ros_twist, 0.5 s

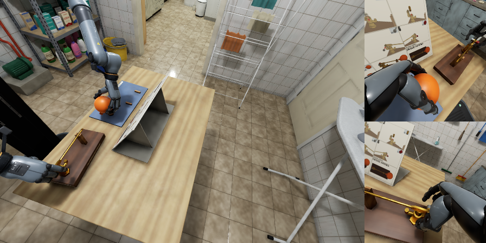R 529 6 891, -10 27 -96, 95 30 -1, 32, tips 17 13 124, 26 79 125, 6 44 75, -13 40 67. L 386 326 898, -36 -57 -74, -91 4 42, 83, tips 16 1 125, 28 -96 126, 6 -100 124, -17 -95 121. Base. Camera 978 66 1510, -27 56 -78, 81 57 13

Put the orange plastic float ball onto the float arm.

right_twist: {linear: {x: -0.007, y: 0.009, z: 0.000}, angular: {x: -0.04, y: -0.02, z: 0.02}}
right_gripper: {position: 0.032}
right_thumb: {thumb_x: 0.000, thumb_y: 0.000, thumb_z: 0.000}
right_index: {index_x: 0.000, index_y: 0.000, index_z: 0.000}
right_middle: {middle_x: 0.000, middle_y: 0.000, middle_z: 0.000}
right_ring: {ring_x: 0.000, ring_y: 0.000, ring_z: 0.000}
left_twist: {linear: {x: 0.012, y: -0.019, z: -0.002}, angular: {x: -0.58, y: 0.46, z: 0.72}}
left_gripper: {position: 0.069}
left_thumb: {thumb_x: 0.000, thumb_y: 0.000, thumb_z: 0.000}
left_index: {index_x: 0.000, index_y: 0.000, index_z: 0.000}
left_middle: {middle_x: 0.000, middle_y: 0.000, middle_z: 0.000}
left_ring: {ring_x: 0.000, ring_y: 0.000, ring_z: 0.000}
cmd_vel: {linear: {x: 0.000, y: 0.000}, angular: {z: 0.000}}
